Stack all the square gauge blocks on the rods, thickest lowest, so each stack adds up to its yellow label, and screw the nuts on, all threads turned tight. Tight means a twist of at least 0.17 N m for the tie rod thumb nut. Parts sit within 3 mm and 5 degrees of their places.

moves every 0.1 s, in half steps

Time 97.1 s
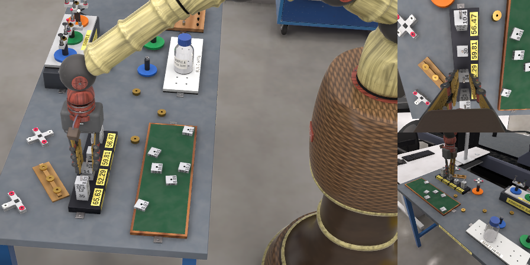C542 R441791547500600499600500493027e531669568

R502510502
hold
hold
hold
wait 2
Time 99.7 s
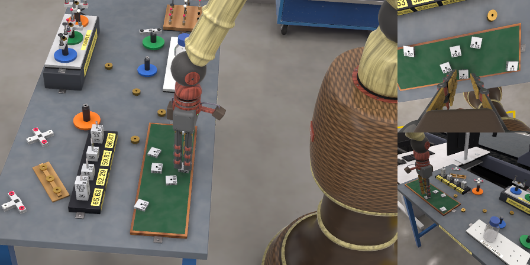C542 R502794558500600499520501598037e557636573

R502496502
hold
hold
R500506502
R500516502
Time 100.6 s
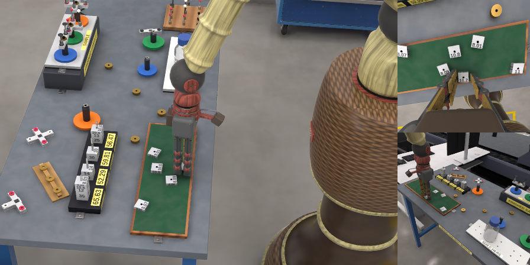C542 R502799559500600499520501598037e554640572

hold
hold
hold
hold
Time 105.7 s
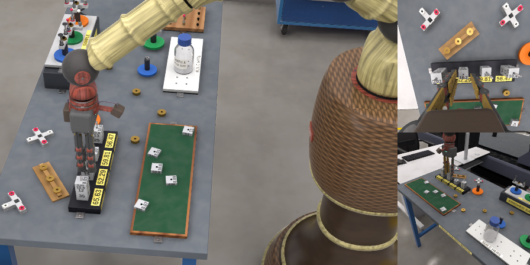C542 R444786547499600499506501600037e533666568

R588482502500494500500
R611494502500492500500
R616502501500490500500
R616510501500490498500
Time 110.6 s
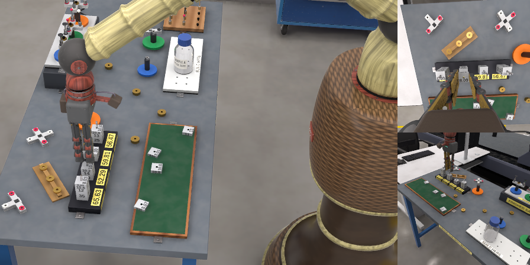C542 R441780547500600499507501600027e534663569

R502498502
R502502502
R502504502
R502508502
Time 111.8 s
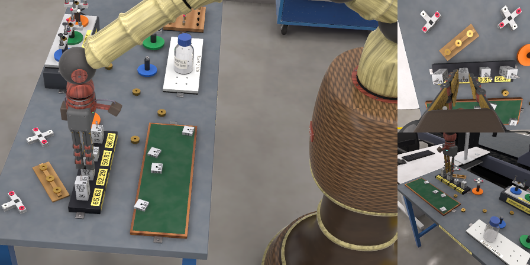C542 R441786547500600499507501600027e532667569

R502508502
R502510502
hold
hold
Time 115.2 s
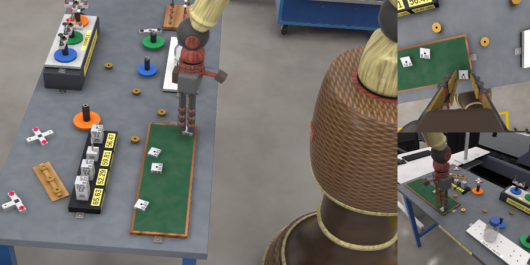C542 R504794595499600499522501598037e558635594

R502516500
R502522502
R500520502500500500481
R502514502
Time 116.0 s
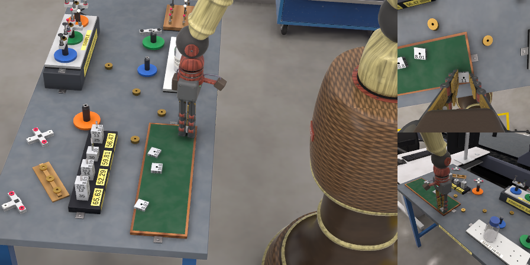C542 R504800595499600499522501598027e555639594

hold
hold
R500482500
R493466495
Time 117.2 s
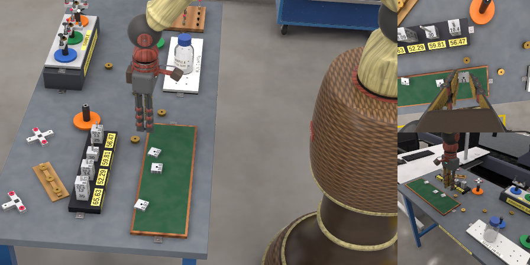C542 R474783580501600499515501599027e549641586

R407470454498492502500
R407472456498492502500
R412476457500494502500
R421480461500494502500
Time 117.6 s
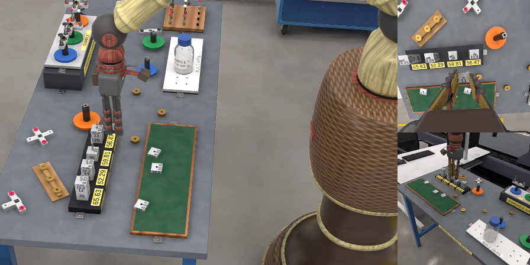C542 R455778571501600499510501600027e541650581

R434488469498494502500
R448494476
R469502486498498502500
R484504493
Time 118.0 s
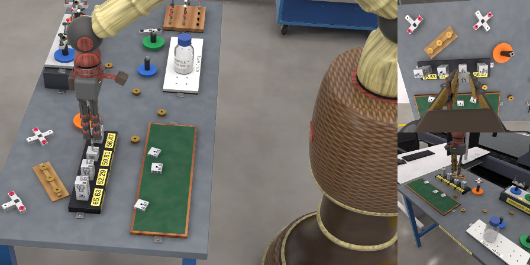C542 R443778565500600499507501600027e535658578

R496502499
R498498500
hold
hold
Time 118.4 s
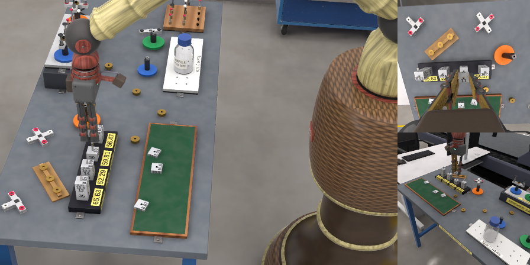C542 R442779564500600499507501600027e535659578

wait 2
R504500501
R504506501
R502510502
R502506502
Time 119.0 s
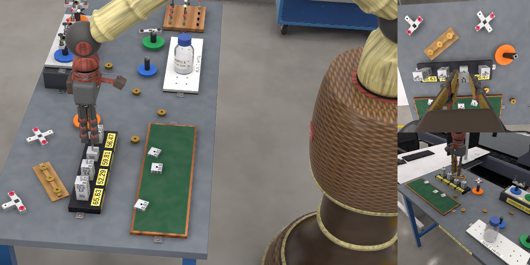C542 R442780564500600499507501600027e534660578

R502500502
Re485510497
hold
hold
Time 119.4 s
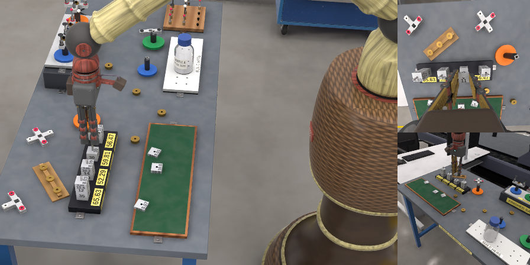C542 R442781564500600499507501600027e534660578

hold
R502514502
R503530504
R505544503
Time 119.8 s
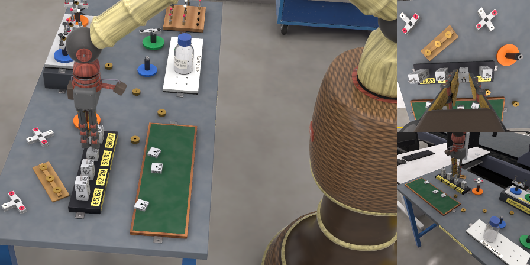C542 R442785564500600499507501600027e533662578

R502538502500500500510
R502526502
R502508502
hold
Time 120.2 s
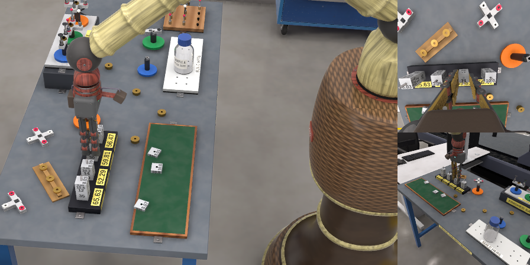C542 R442790564500600499507501600028e531666577

R502496502
hold
hold
hold
hold
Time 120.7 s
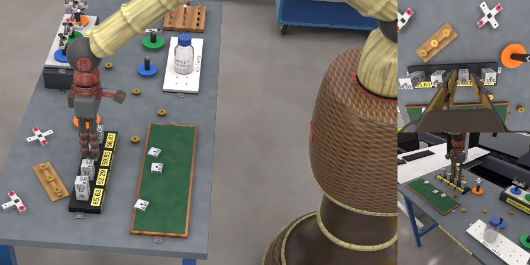C542 R442791564500600499507501600037e531666577

hold
R508482500
R520470498
R554468493
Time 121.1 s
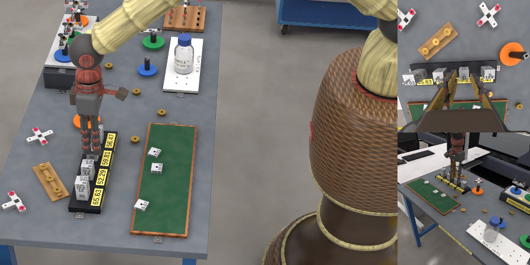C542 R445787564500600499507501600037e533663577

R591482487
R613496483
R616504480
R611514483
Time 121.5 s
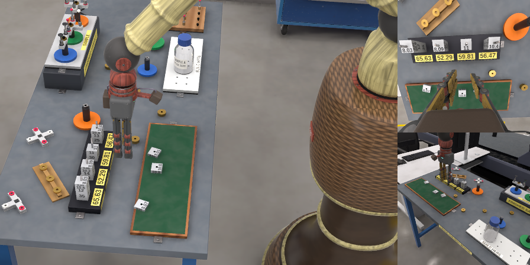C542 R467787560499600499507501600037e542649575

R603516485
R585518487
R567516490
R544516495502502498500
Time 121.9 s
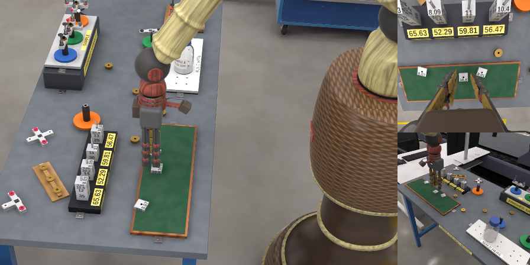C542 R483792558499600499507501600037e549643573

R524514497
R512508500500500500500
hold
hold
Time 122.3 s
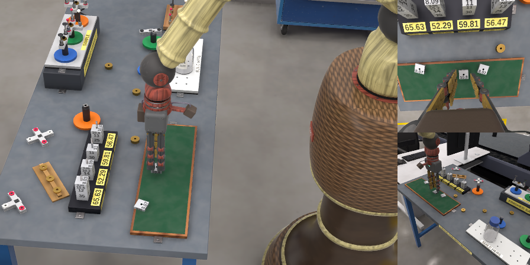C542 R484794557499600500507500600037e549643572

hold
Re484506499
R500498502
hold
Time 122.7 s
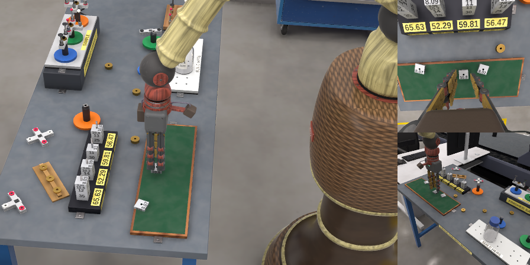C542 R484794557500600500507500600037e549643572

hold
R502504502
R502514502
R502522502
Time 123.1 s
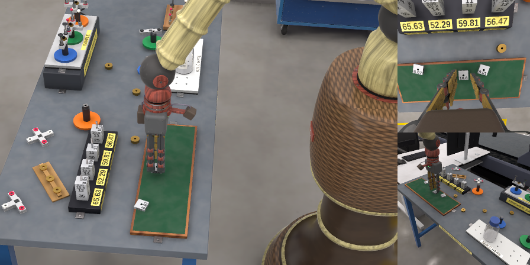C542 R484796557500600500507500600037e548644572

R500520502500500500481
R500514502
R500506500
hold
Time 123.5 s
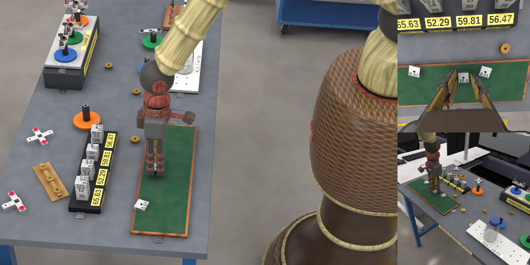C542 R484799557500600500507500600037e547647572

hold
hold
hold
hold
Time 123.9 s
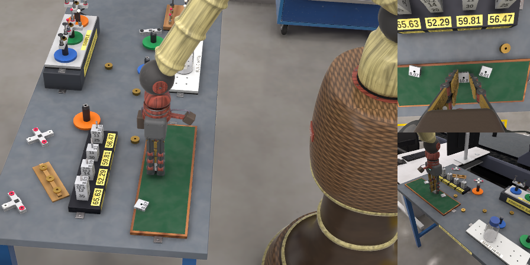C542 R484799557500600500507500600027e547647572

hold
hold
R500482502
R496466503
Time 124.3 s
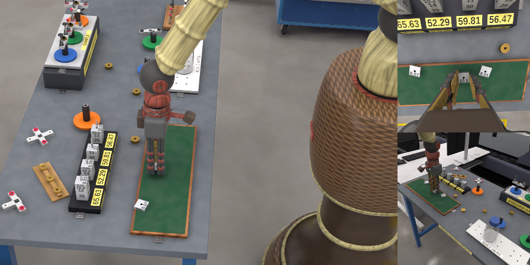C542 R484798557500600500507500600027e547647572

R473446508
R447436511
R422436516
R409444517
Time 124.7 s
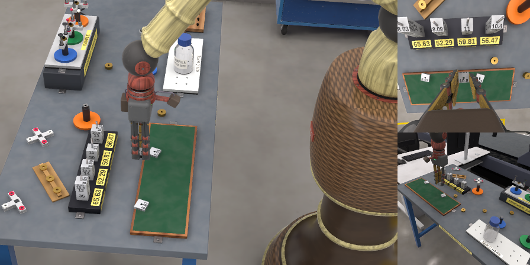C542 R472786559500600500507500600027e547644574

R404450520
R404452518
R410458518498498502500
R418466517
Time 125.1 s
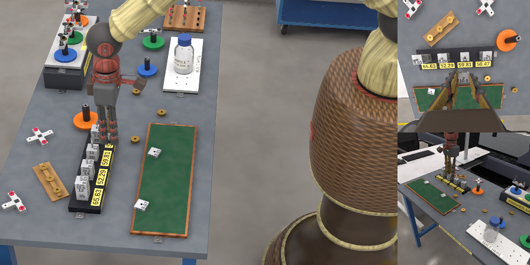C542 R453778563500600499506501600027e540650577

R431480514
R445492511
R467504509
R485508505
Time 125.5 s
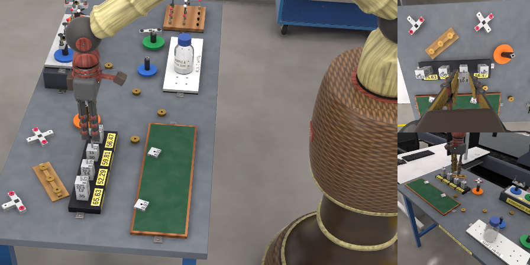C542 R443778565500600499506501600027e535657578

hold
hold
R502496502500500500500
hold
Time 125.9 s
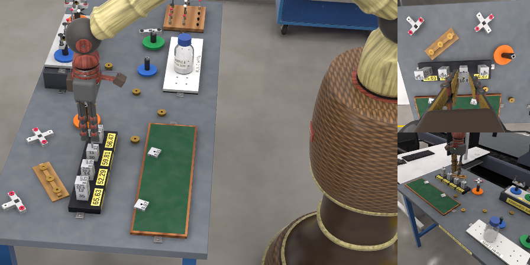C542 R443778565500600499506501600027e535658578

hold
R500498502
R502500502
R502506502
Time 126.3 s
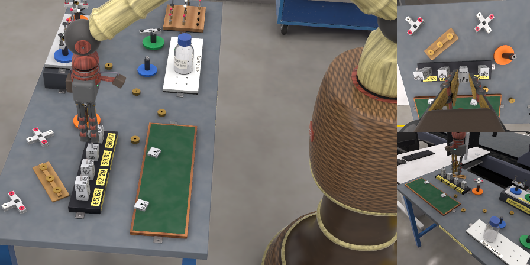C542 R442779565500600499506501600027e534659578

R502510502
R502508502
hold
hold
R504494501500502500500
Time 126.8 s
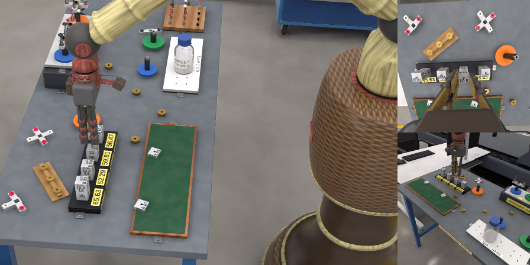C542 R442781564500600499506501600027e534660578

hold
R502496502
hold
R502502502
R502514502
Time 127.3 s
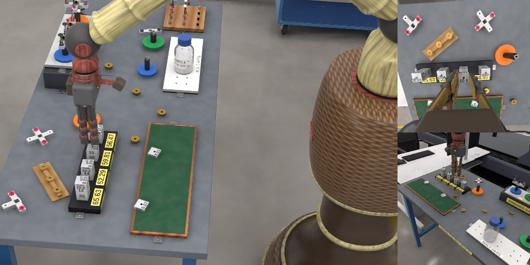C542 R442781564500600499507501600027e534660578

R502526502
R502530502
R502524502500498502510
R502512502
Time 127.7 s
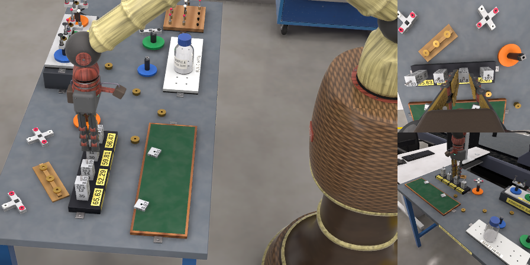C542 R442787564500600499507501600027e532664577

R502502502
hold
hold
hold
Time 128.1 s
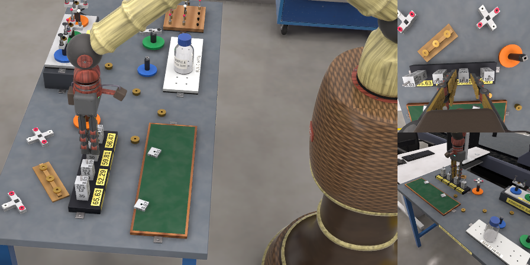C542 R442788564499600499506501600037e532664577

hold
hold
R502482502
R507466503500502500500
R526448507500506500500
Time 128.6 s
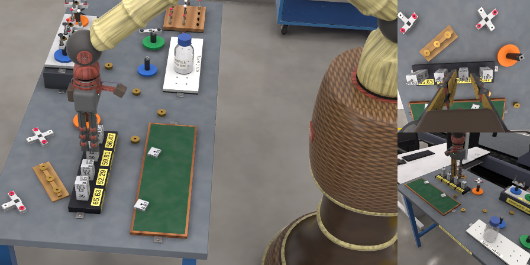C542 R443784565499600500507501600037e533662577

R554446513500510500500
R581468518500516500500
R598498521500520498500
R604524521500524498500
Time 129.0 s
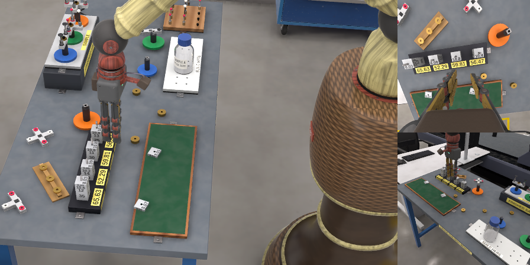C542 R459781568499600500519501598037e541648579

R601530522500524498500
R594534520500522498500
R583532518500520498500
R566532513500516500500
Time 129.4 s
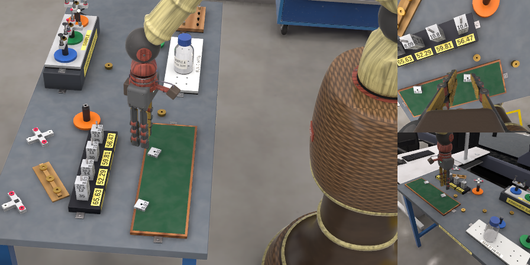C542 R477788571499600499534501594037e548642581

R547532511500512500500
R528528507500508498500
R513520503
R504508501
